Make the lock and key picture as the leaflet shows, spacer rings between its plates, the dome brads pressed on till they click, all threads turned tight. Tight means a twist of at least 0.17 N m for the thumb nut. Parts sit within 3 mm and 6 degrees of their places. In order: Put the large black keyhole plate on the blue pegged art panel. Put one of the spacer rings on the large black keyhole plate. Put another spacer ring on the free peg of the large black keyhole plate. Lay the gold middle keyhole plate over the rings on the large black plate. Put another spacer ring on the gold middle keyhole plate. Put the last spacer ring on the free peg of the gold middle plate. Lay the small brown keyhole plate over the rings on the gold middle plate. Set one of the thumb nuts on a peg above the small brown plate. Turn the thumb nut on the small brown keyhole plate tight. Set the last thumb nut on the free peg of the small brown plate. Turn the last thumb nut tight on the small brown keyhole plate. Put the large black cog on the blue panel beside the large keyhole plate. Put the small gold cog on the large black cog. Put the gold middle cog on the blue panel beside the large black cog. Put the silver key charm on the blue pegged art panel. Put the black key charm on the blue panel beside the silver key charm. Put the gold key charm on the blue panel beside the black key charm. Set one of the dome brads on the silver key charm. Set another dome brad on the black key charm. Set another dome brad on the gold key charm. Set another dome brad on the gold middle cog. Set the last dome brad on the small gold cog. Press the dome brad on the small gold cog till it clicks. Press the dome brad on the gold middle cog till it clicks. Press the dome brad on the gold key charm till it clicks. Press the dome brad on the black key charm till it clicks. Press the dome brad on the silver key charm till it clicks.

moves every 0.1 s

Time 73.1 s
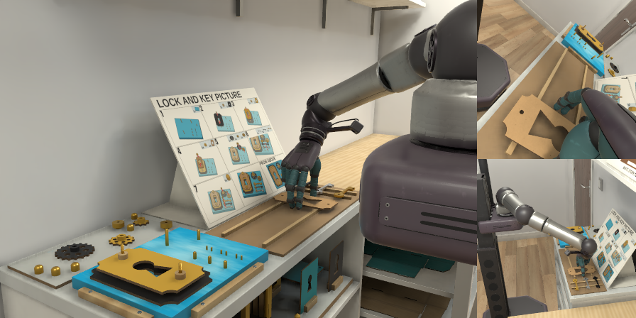C513 R538584506499600499445498416082t515498624i523595626m506596625r490540566l478539560e590500460

R500500499t500507500i500496499m500494500
Ri500491499m500490500
Rt500507500i501496500m500495500
Rt500502500i501495500m500495500
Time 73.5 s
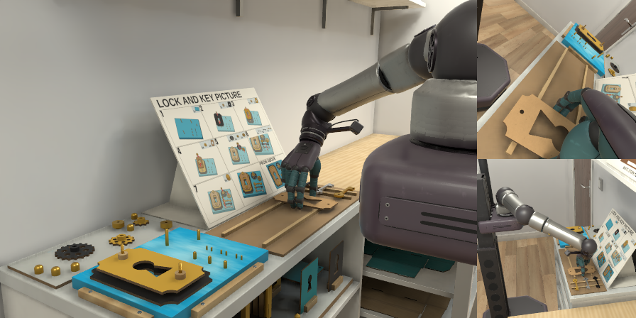C513 R538584506499600499445498416071t515503624i524589625m506589625r490540566l478539560e589500460

Rt500508501i500496501m500498500r500500499l500500499
Rt500515500i499493500m500494499r500500497l501500497
Rt501522499i499491500m500492499
Rt501520499r500500497l501501497
Rt501520499i499490500r500500497l501500497
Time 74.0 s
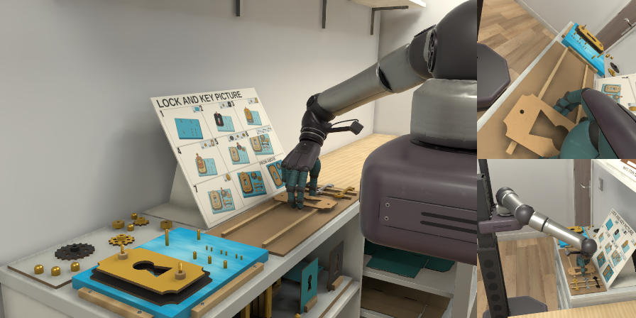C513 R538584506499600499445498416068t515505624i524588625m507588625r490540564l479539557e589500460

Rr500500497l500500498
Rr500500497l500500498
hold
Rr500501497l500501498
R500498499
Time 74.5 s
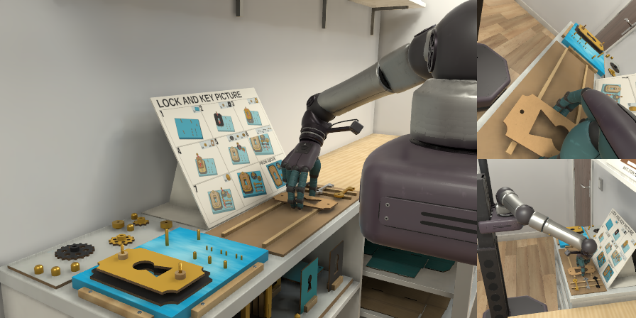C513 R538584506499600499445498416068t515505624i523588625m507588625r491540559l479540554e589500460

R500494499
R500488498r499501498l500501498
R497484493
R491483486
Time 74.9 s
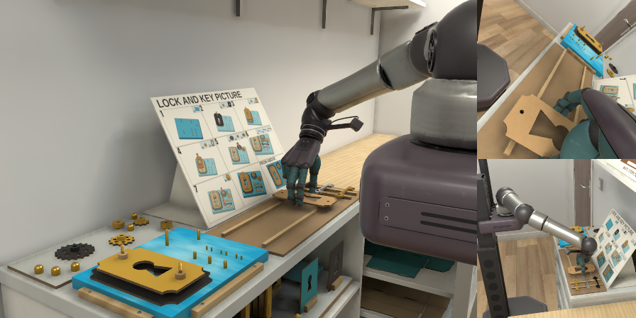C513 R538582506499600499445498416068t515505624i523588625m507588625r490542557l478541551e590498460

R480486471t502519499r500502499
R470488458e512482496
R461491445e514482494
R455492438
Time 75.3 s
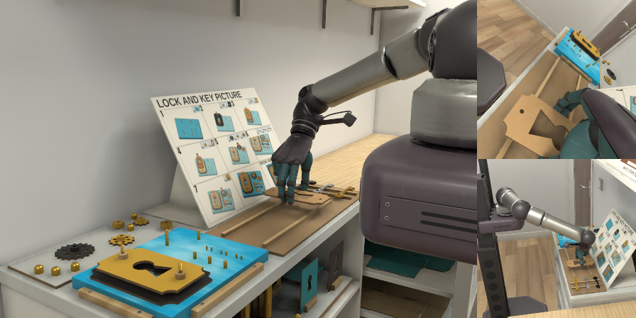C513 R530578495499600499445499416068t516505624i523588625m507588625r490543556l478541551e594492459

R453493433
R451492432
R451492431
R451492432e486487502
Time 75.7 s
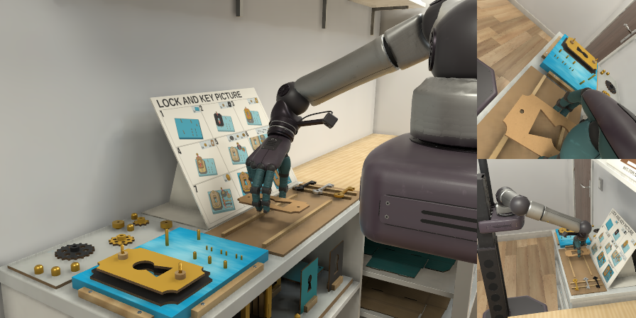C513 R515576475499600499445499416068t516505624i523588625m507588625r490543556l478541551e593486458

R452493432e483489503
R451493432e477490504
R452493432e471490505
R452493431
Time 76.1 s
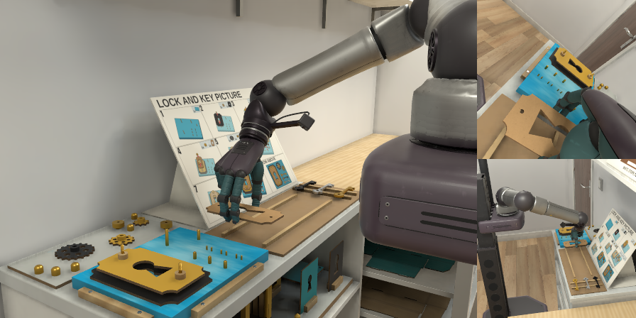C513 R499574454499600499445499416068t516505624i523588625m507588625r490543556l478541551e587482459

R452493431
R452492432
R452493432
R452493432
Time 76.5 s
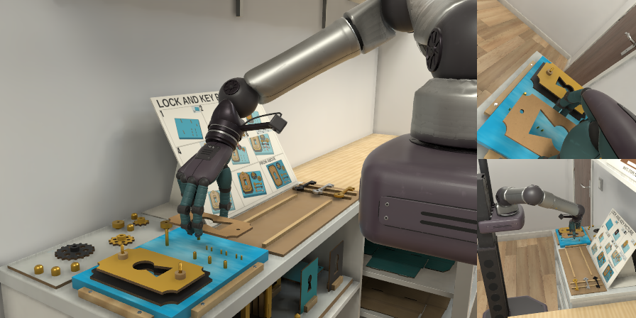C513 R484572433499600499445499416068t516505624i523588625m507588625r490543556l478541551e573478460

R452494433
R455495436
R462498447e450496493
R472502460
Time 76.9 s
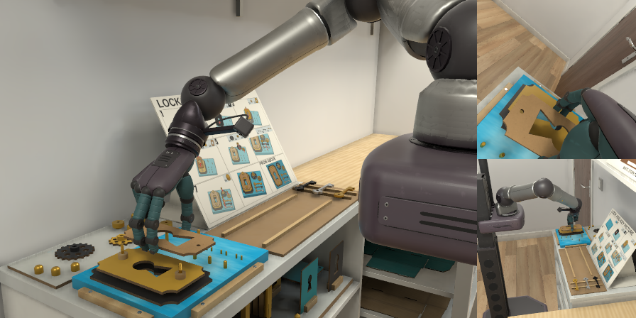C513 R469571414499600499445499416068t516505624i523588625m507588625r490543556l478541551e555474458

R484503475
Rt500519499
hold
hold
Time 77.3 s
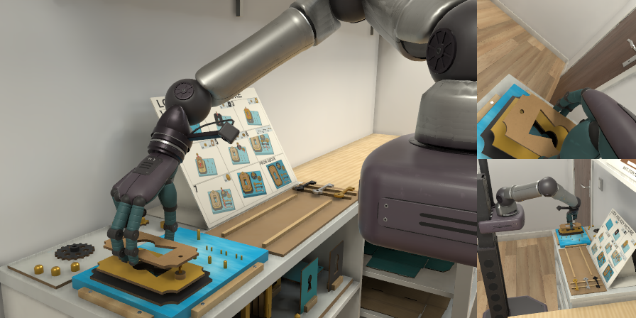C513 R465572407499600499445499416068t515505624i523588625m507588625r490543556l478541551e549474457

hold
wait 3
R502500501
hold
hold
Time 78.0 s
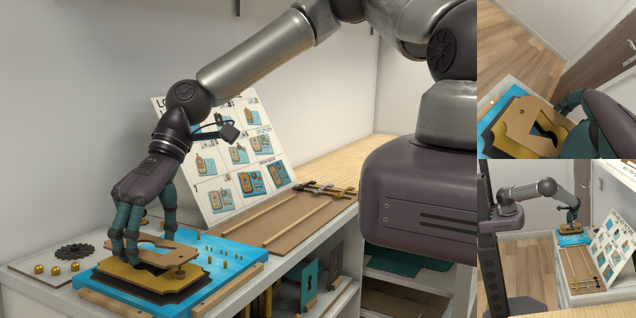C513 R465572408499600499445498416068t515505624i523588625m507588625r490543556l478541551e549475458

hold
hold
R500501499
R499503499499501499500
R499505499
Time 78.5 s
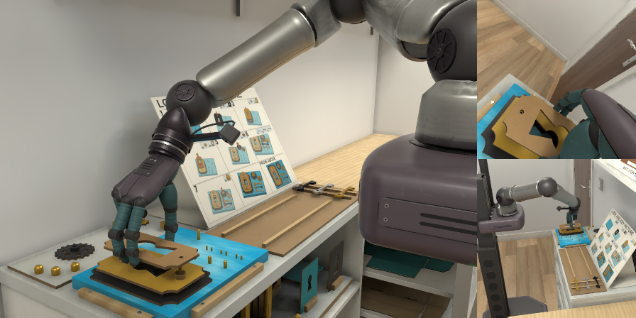C513 R465572408499600499445498416068t515505624i523588625m507588625r490543556l478541551e549475458

R499507500
R500510500500500500500
R501512500t501515500i500493500m499494500
R501510500t500505500i500497500m500498500
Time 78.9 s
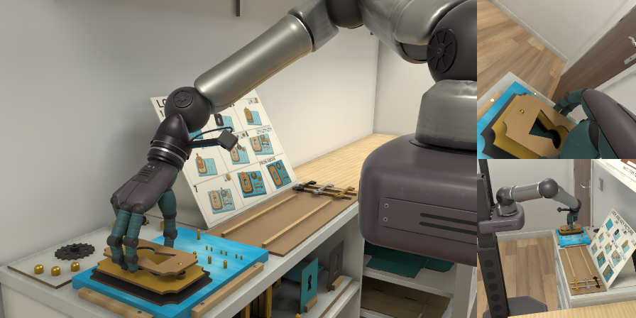C513 R465575408500600498445498417068t515505624i523588625m506588625r490543556l478541551e548477458

R501507499t500499500i500501500m500501500
Rt500497500i500503500m500503500
R501499499t500495500i500505500m500505500
R501490500t500493500i500507500m500507500r500498504l500500503
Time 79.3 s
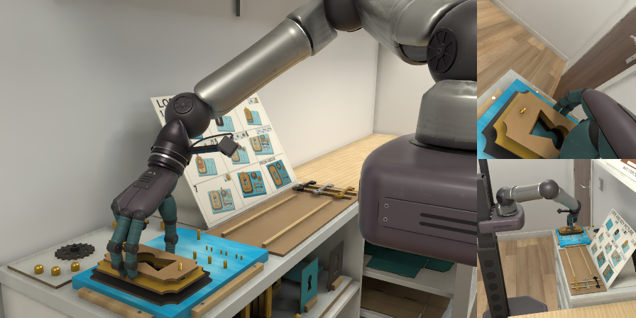C513 R465577408500600498445498417075t515502624i524592625m506592625r490543556l478541551e547478458

R501480500t500495500i500504500m500504500l500499503
R501474500t500498500r500498507l501498506
R501472499t500501500r500500504l500499503
R500479499r500500504l500500503
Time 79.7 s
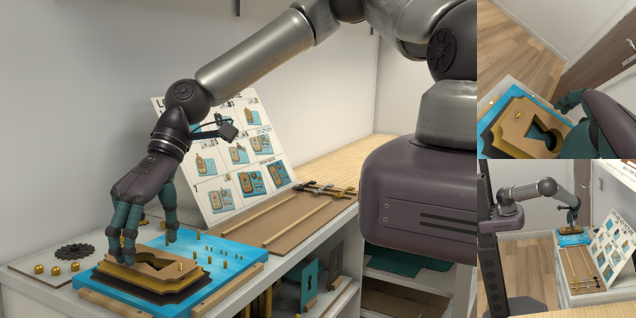C513 R465571408500600498445498417084t515497624i524596625m506596625r490541562l478540556e549474457

Rl500500502
Rr500500502
Rr500500502
Rl501500501
Rr500499501
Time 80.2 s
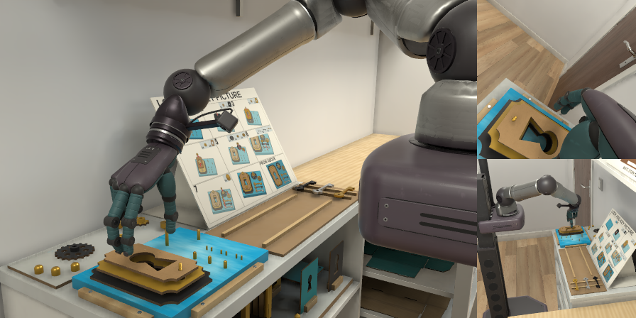C513 R465568408500600498445498417083t515498624i524595625m506596625r490541566l479539559e550472457

hold
Rt500499500i499502500m499494499
Rt500496500i496505500m498473492
Rt500492499i494508499m499454470
Rt500492499i493507498m501458455
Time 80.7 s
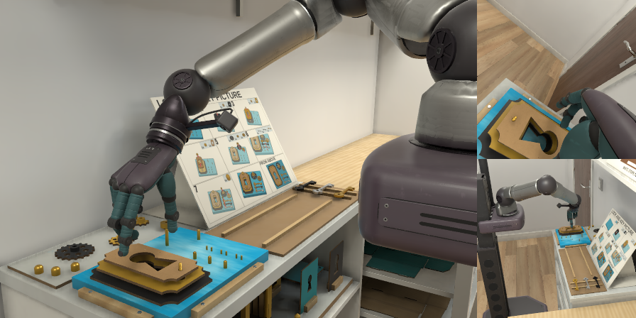C513 R465568408500600498445498417075t515494624i520601625m504566614r490540566l479540559e550472457

Rt500494499m502478461
Rm501494479
Rm500499493
hold
hold
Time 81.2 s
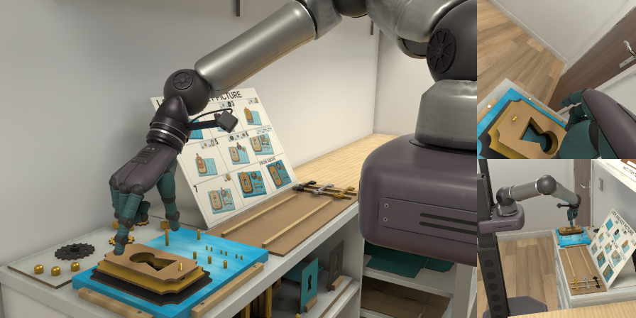C513 R465568408500600498445498417072t515488623i515605623m506544575r490540566l479540559e550472457

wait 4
R501499505500503500500t500503501i500495502
R501499511501506501500t500512501i500482497
R501499520501511501500t500511501
R500500528502515502500t500511500i500487492
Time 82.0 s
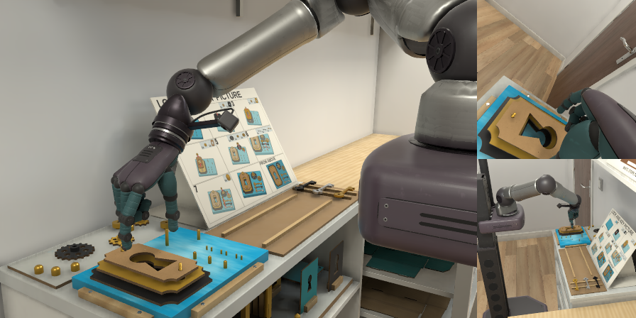C513 R465568410499600499441498420053t515498625i515588622m506544575r490540566l479540559e551471457

R499500536502520502500t500509495i501488485
R499500542503523503500t500511489i501489488
R499499546504525503500t501512483i501490492
R498499548504526503500t501510486i501493498
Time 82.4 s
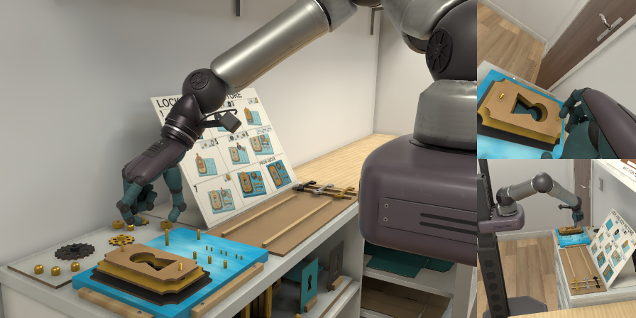C513 R464568421497600501426499433035t516510617i516576609m506544575r490540566l479540559e556467456

R498499548504526502500t501512492
R498499549504527502500t499501500m500500499
R498499549505527502500t500503499i501494498m500500498r500500498l500500499
R498499548505527501500t500502500i500499500m501500500r499500500l500500501
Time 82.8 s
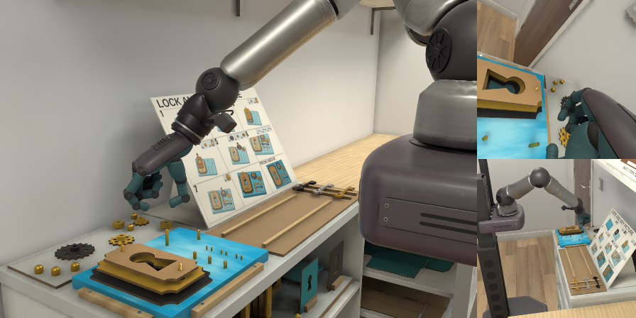C513 R463568438496600507409499459022t516519607i517569607m506544574r490540566l479540559e557460453

R498499548505527501500t501504499m500500501r500500501
R498499548505526501500t500501500m500500501r500500501
R498500547505526501500t501502500
R498502545505524500500t500502500i500501500
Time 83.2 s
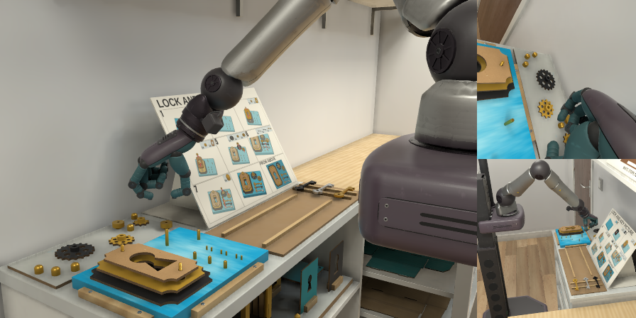C513 R462568454498599512401500487019t517523607i517569608m506544574r490540566l479539560e551453447

R498506539504521500500
R498511533504518500500
R499519525503514500500
R499525519503511500500
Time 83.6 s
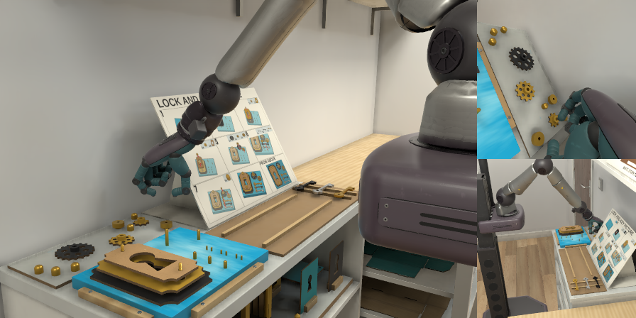C513 R462571465501599516400500508017t517524607i517570608m506544574r490540566l479540560e541450443

R500529511
R500530506501504500500
R501526502
R501521501
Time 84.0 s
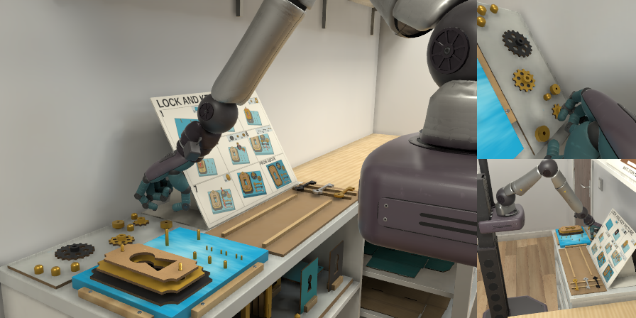C513 R461580468502599517401500514017t517524607i517570608m506544574r490540566l479540560e535455444

R501512500
hold
R501502499
hold
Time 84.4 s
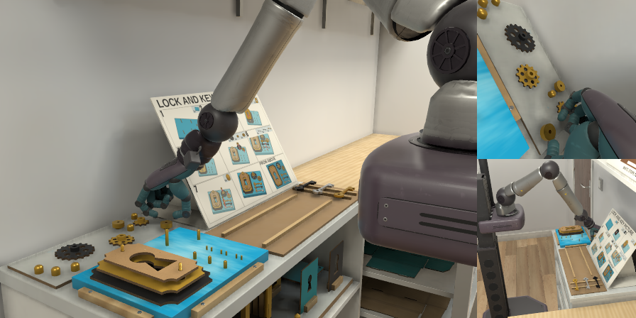C513 R461583468502599517401500515017t517524607i517570608m506544574r490540566l479540560e533458444

hold
hold
R501504499
R502509499
R502512499
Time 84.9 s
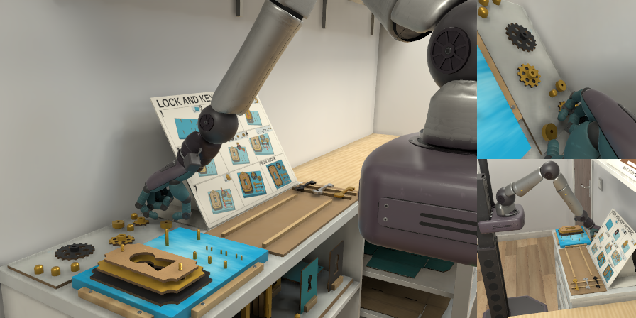C513 R462585468502599517401500515017t517524607i517570608m506544574r490540566l479540560e533459445

R501511500t501505500i501495500
R501508500
R501505500i500495500
Ri500495500
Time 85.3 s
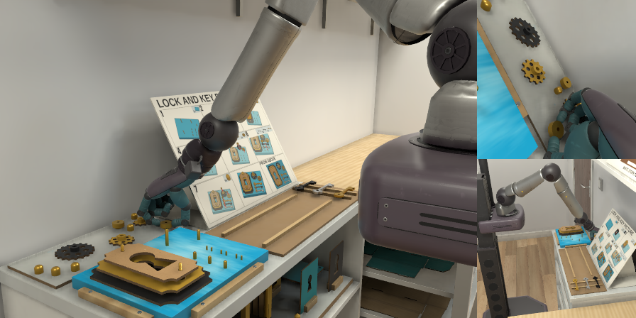C513 R462588468502599517401500514011t517528607i518565608m506544574r490540566l479540560e532461446

Rt500497500i499500500
Rt500500499i501498499m500500499r500500499l500500499
Rt500503498i501496498m500500497r500500497l500500497
R500500499t500506497i501494497
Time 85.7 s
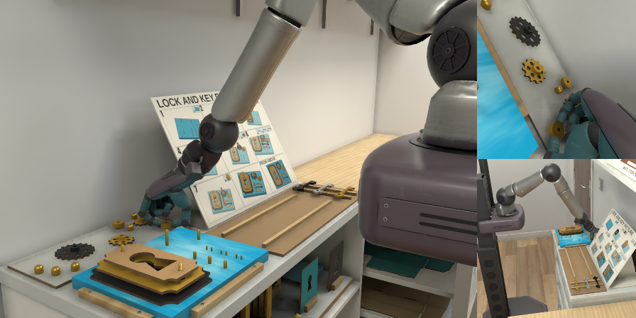C513 R462588468502599517401500515010t518529606i518563607m506544572r490540564l479540558e532461446

Rt500505498m500500497r500500497l501500497
R500498499t500506498i501493497m500500497r500500497l501501498
R501494499m500500497r500500497l501501498
R501487499m500500497r500500497l500500498
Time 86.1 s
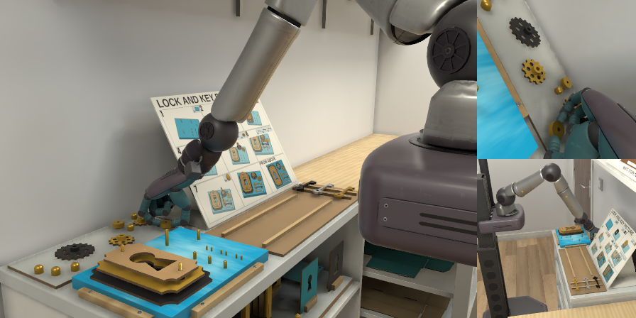C513 R462588468502599517401500515009t517529606i518563607m506544569r490540561l479540555e532461446

R501474498500498500500i501492497m500500497r500500497l500500498
R502463495500494500500
R504461487500485500500m500500497r500501498l500501498
R507465479500475499500
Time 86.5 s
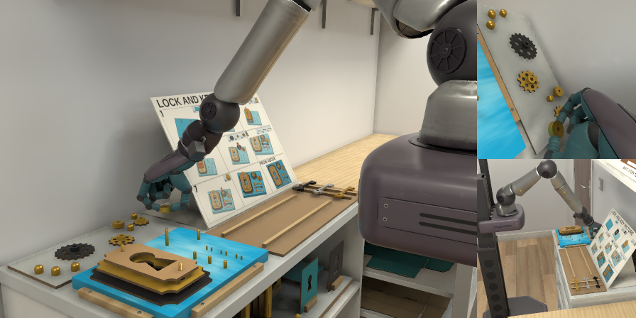C513 R462579467501598517400500509009t517530606i518563608m506544566r490540558l479541553e538455445

R509477468500462499500
R511486460500451500500m500501498r500501499l500501499
R512492456500444501500
R512494455499440502500
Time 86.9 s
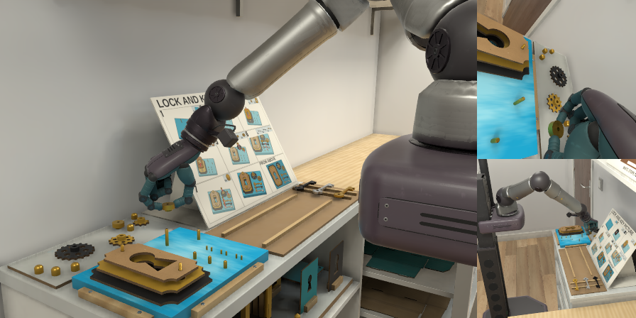C513 R465574453494599516410502457009t517530606i518563608m506545563r490541557l478542551e559466456

R512495453499439502500r499501499
R512497452499438501500
R512498450499437501500
R512499450499437500500
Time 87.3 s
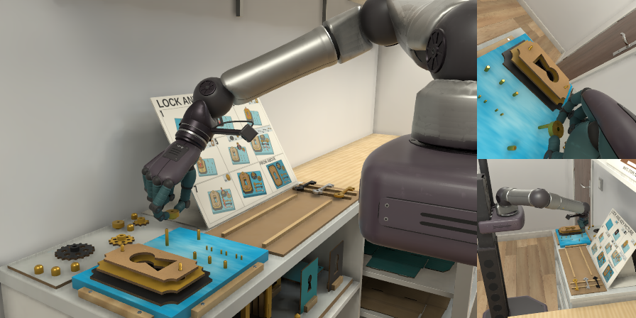C513 R468573441486598510448501414009t517530606i518563608m506545563r490542556l478542551e566484462

R512500449499437500500
R512500449499437500500
R512500449499438500500
R511500449499438499500e445512492
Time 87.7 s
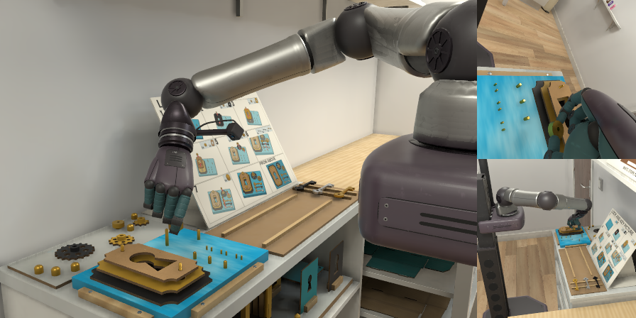C513 R472573423482598497521501402009t517530606i518563608m506545563r490542556l478542551e555490462

R511500449499438499500
R511500449499437499500
R510500449499438499500
R510499452500441499500e439502476
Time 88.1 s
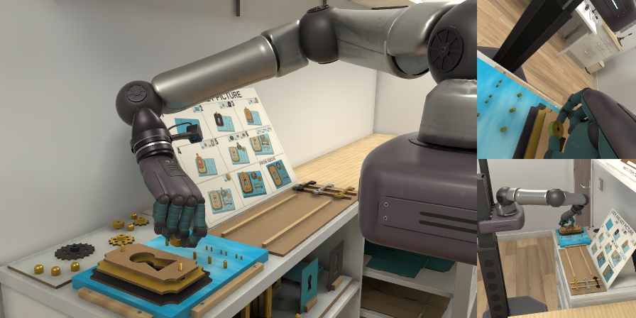C513 R475573407488598486577501436009t517530606i518563608m506545563r490542556l478542551e537492458

R508499459500451499500
R507499469500462499500
R505499481500477499500
hold
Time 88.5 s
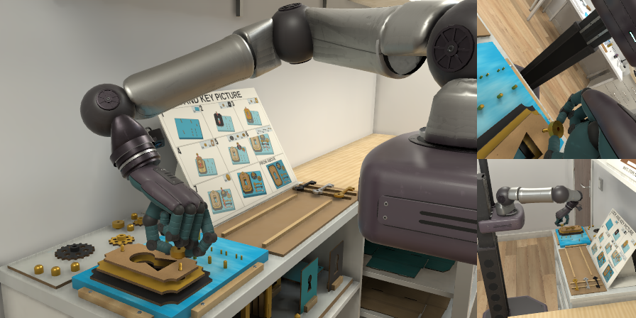C513 R477573398495598483595500470009t517530606i518563608m506545563r490542556l478542551e524492452

hold
hold
hold
R501502501499500500500
R501505502497500499500
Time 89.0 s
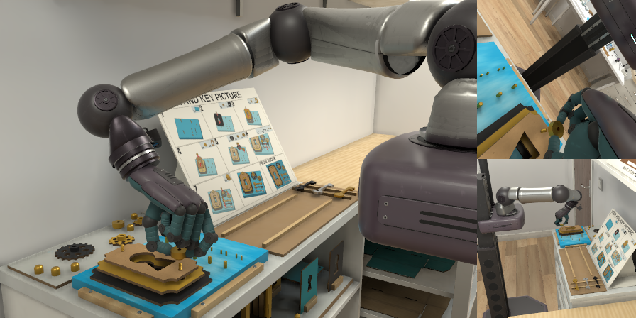C513 R477573397496598483596499474009t517530606i518563608m506545563r490542556l478542551e523492451

R501506503496500499500
R501505503
R501505502
R501505501
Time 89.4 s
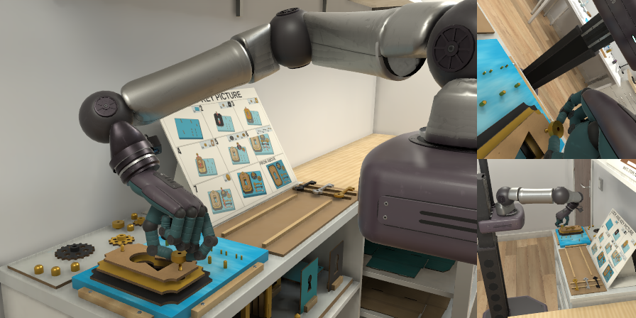C513 R477575398497598480596498474009t517530606i518563608m506545563r490542556l478542551e523494452

R501506500
R501506500
R501505500
R501503500500503500500
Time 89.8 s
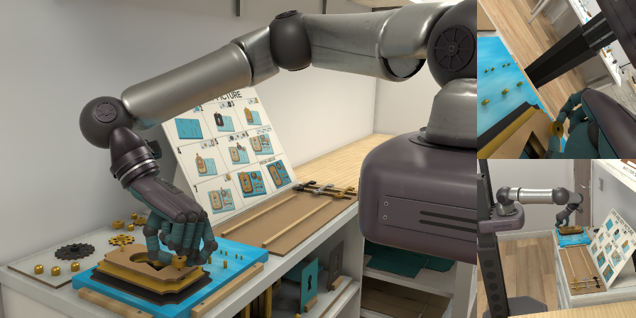C513 R477577398497598480596497474009t517530606i518563608m506545563r490542556l478542551e523495451

R500502500500521500500
R500500500500543500500e535506518
R500500501500562500500
R500500501499574500500
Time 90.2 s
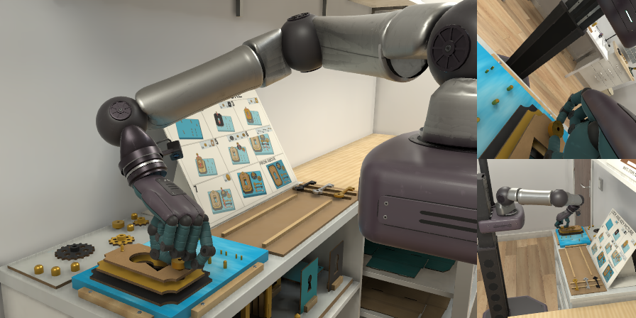C513 R476577398490598482582498443009t517530606i518563608m506545563r490542556l478542551e531496456

R500500501499580500500e577493524
R500500501499582500500
R500500502499580500500
R501500501499577501500
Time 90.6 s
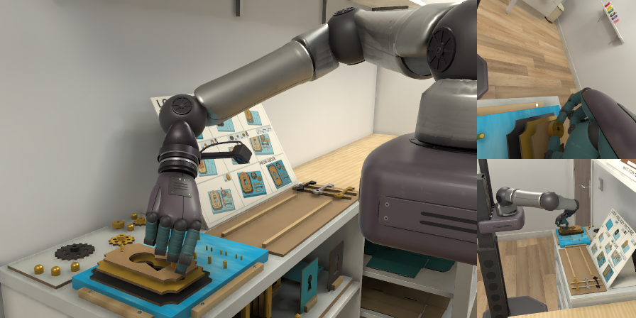C513 R476577399480598496511498401009t517530606i518563607m506545563r490542556l478542551e552491462

R501500501499571501500
R502501500499564501500
R502500498498558501500e436392439
R502499498499557501500e416401420
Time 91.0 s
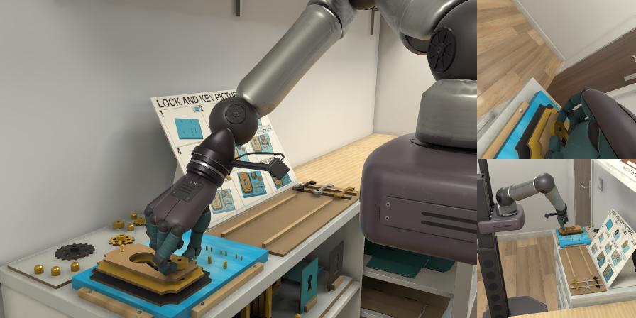C513 R476578400483598510443498418009t516530606i518562607m506545563r490542556l478542551e549465454

R501497500500559502500
R500497502502561501500
R500498503504563501500
R501498503504565500500
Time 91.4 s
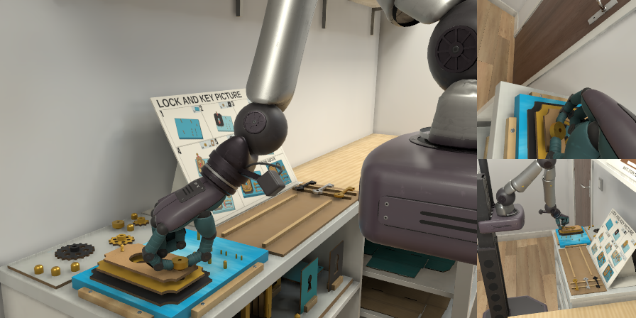C513 R476578400492598516405497468009t515529607i518562607m506545563r490542556l478542551e525445430

R502498503504566500500e445493432
R502498502503567499500
R503498501503567499500
R503498500502569499500e469506457
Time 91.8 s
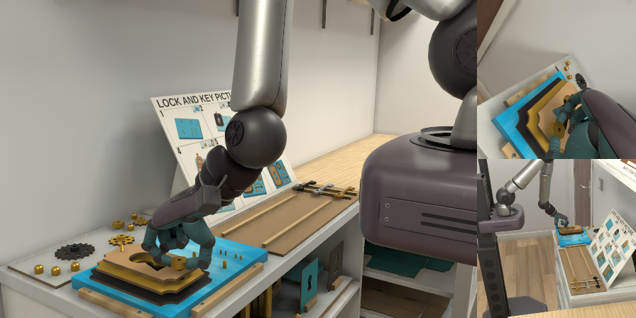C513 R477578401505598519407498538009t517530607i518562608m506545563r490542556l478542551e510444411

R503499499502570499500
R503499499501574499500
R502499498501578499500
R502499498500581499500e483524505
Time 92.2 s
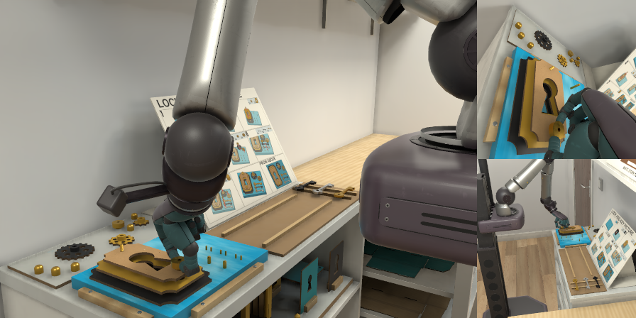C513 R478577400517598511460497592009t517529607i518562608m506545563r490542556l478542551e502448403

R502499497500583499500
R501499497499583499500
R501499497499583499500
R500499497499584499500
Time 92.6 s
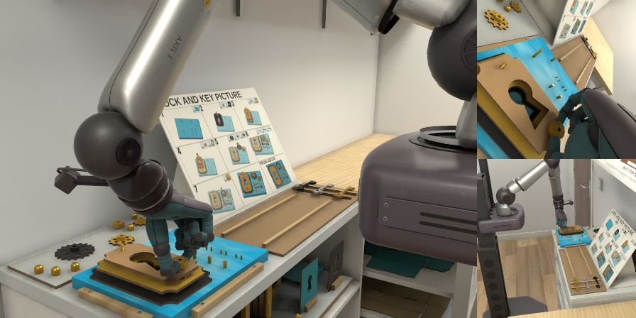C513 R478577399519598493546497589009t517530606i518563608m506545563r490542556l478542551e498455408

R500499497499584500500t500505498r500501499
R499499498499582500500t500502499i501496498e517523549
R499499498499578500500t500499500i500500501r500499500e529529565
R499499499499561500500t500497500i500502500r500499500e532530563
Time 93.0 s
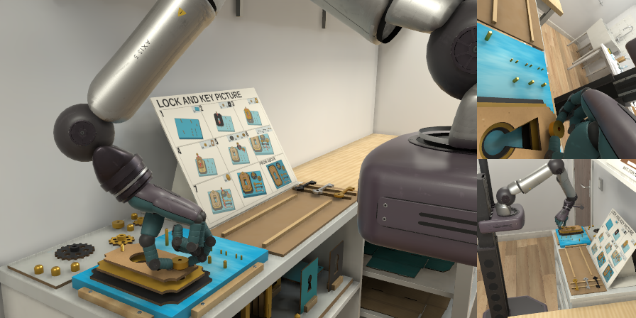C513 R478578398506598481598498521010t517530607i518563608m506545563r490542556l478542551e502462422

R500499499499539499500t499495501i499504500
Rt500493501i499507499m500499503r500499502l500499502
R500499499499507500500t500496499i499506499m500499507r500499506l500499503
Ri500503500m500498507l501498505
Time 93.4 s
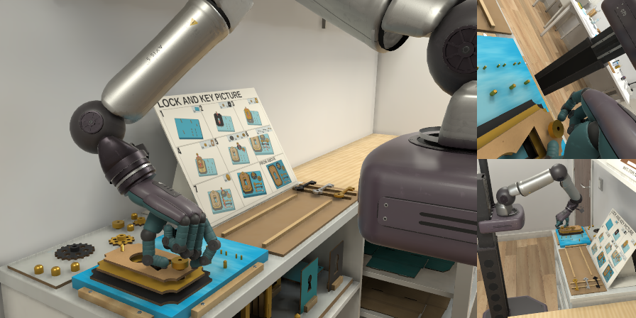C513 R477577398501598479599497488019t516523607i517570608m506544566r490541559l478541553e508468432

Rt500501499m500500506l500499503
Ri500499500m500500505r500500502l500500503
R502499501500486500500r500500502l500500502
R502499501501464501500r500500502
